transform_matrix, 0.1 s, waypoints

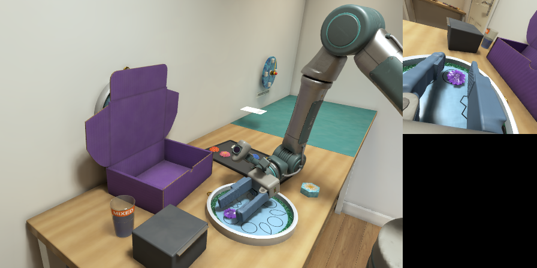R 499 175 860, 24 93 -28, 97 -24 2, 50. Base. Camera 162 686 1292, 60 -71 -37, -75 -66 5
matrix: 0.044 0.970 0.240 0.499 0.274 -0.242 0.931 0.175 0.961 0.025 -0.276 0.860; gripper: 0.050
base: 0.000 0.000 0.000

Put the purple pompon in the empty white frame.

matrix: 0.041 0.969 0.242 0.499 0.270 -0.244 0.931 0.175 0.962 0.028 -0.272 0.850
base: 0.000 -0.001 0.001
